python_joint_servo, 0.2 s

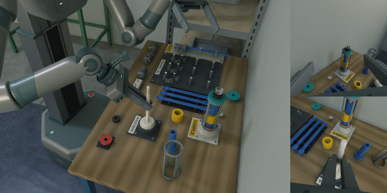R joints 43 55 -46 120 -127 65 23, 645 -244 136, 59 35 -73, 51 -86 0, 11. L joints 36 -14 7 119 28 -97 167, 703 51 303, 71 -61 -35, -57 -79 23, 128. Torso joints 737. Camera 939 -780 787, -35 61 -71, 87 50 1
right.servo_j([0.746, 0.953, -0.800, 2.097, -2.223, 1.129, 0.410])
right.gripper.move(0.011)
left.servo_j([0.624, -0.242, 0.123, 2.080, 0.494, -1.693, 2.908])
left.gripper.move(0.128)
torso.move(0.737)

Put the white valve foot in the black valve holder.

right.servo_j([0.745, 0.954, -0.799, 2.097, -2.223, 1.128, 0.410])
right.gripper.move(0.038)
